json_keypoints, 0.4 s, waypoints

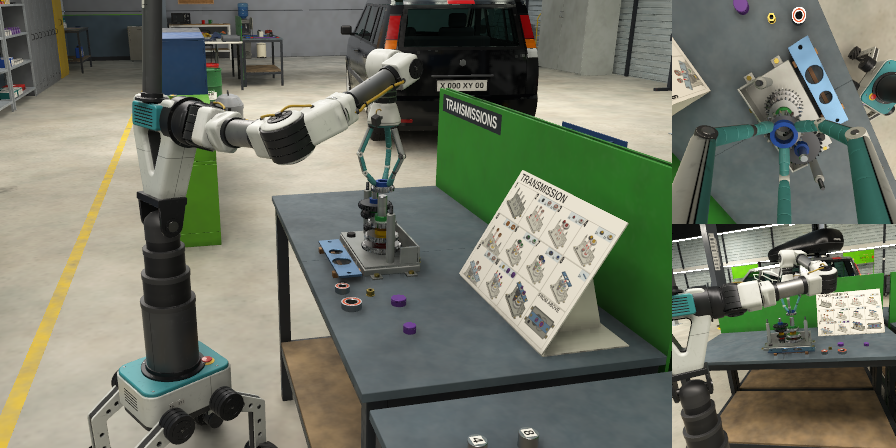R 346 -559 219, 0 0 -100, 0 100 0, 31, tips 0 -22 198, 19 11 198, -18 11 198. Base. Camera -876 -1723 665, 64 70 -32, 74 -67 0
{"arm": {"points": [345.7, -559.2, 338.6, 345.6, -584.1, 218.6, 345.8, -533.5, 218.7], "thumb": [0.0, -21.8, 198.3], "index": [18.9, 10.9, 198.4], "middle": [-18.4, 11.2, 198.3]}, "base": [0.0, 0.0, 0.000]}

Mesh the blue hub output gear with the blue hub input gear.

{"arm": {"points": [347.0, -558.6, 313.7, 347.0, -576.1, 193.6, 347.2, -540.3, 193.8], "thumb": [0.0, -0.6, 192.0], "index": [-10.1, -4.9, 185.5], "middle": [10.5, -5.7, 185.4]}, "base": [0.0, 0.1, 0.000]}
